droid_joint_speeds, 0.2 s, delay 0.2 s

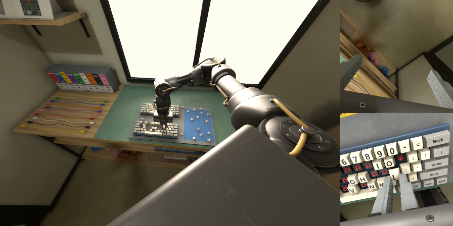R joints 82 34 -104 102 -71 -2 15, 465 -220 844, -12 9 -99, -62 -79 0, 13. L joints -19 137 22 110 -69 39 134, 432 450 1195, 0 0 -100, 0 100 0, 110. Torso joints 765. Head -33 50. Camera 115 -41 1457, 54 -35 -77, -54 -84 0

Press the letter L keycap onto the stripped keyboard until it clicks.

[-0.01, 0.00, 0.00, -0.01, 0.01, -0.01, -0.01, 0.97, 0.00, 0.00, 0.00, 0.01, 0.00, 0.00, 0.01, 0.00, 0.000, 0.00, 0.00]
